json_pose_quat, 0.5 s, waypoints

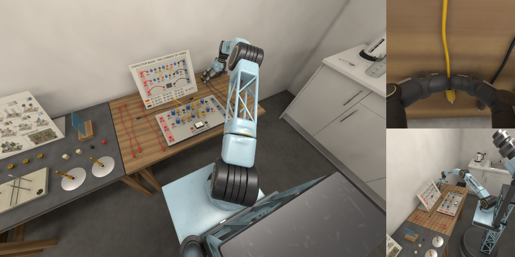R 887 -453 3, 20 7 -98, -1 100 7, 0, tips 0 -14 156, 30 118 162, 0 6 159, -30 117 163. Base. Camera 3 173 789, 51 -24 -83, -43 -90 0
{"arm": {"position": [0.887, -0.453, 0.003], "rotation": [0.099, -0.001, 0.995, 0.033], "gripper": 0.000, "thumb": [0.000, -0.014, 0.156], "index": [0.030, 0.118, 0.162], "middle": [0.000, 0.006, 0.159], "ring": [-0.030, 0.117, 0.163]}, "base": [0.000, 0.000, 0.000]}

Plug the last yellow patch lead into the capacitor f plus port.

{"arm": {"position": [0.882, -0.451, 0.045], "rotation": [0.098, -0.001, 0.995, 0.037], "thumb": [0.000, -0.002, 0.151], "index": [0.030, 0.103, 0.172], "middle": [0.000, -0.012, 0.148], "ring": [-0.030, 0.103, 0.172]}}
